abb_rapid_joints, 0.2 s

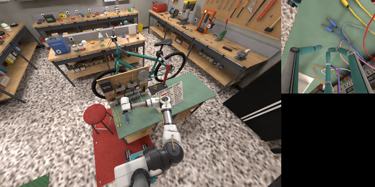R joints 77 27 -96 106 74 -88 69, 509 -54 116, 2 -12 -99, 98 20 0, 15, tips 0 -28 199, 6 3 200, -6 4 200. Torso joints 486. Base. Camera 12 -28 1165, 57 -17 -80, -30 -95 -1
MoveAbsJ [77.2,26.8,-96.4,105.8,73.9,-88.4,69.2], vmax, fine, tool0;
g_MoveTo 15.4;
Set_thumb [0.0,-28.4,199.2];
Set_index [6.0,3.4,199.9];
Set_middle [-6.0,3.5,199.7];
Set_torso [486.1];
Set_base [0.0,0.0,0.0];

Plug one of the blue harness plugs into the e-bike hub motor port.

MoveAbsJ [76.3,21.3,-94.2,95.0,83.7,-92.5,93.2], vmax, fine, tool0;
g_MoveTo 14.9;
Set_index [5.3,3.2,199.7];
Set_middle [-5.3,3.7,199.4];
Set_base [0.1,0.0,0.0];
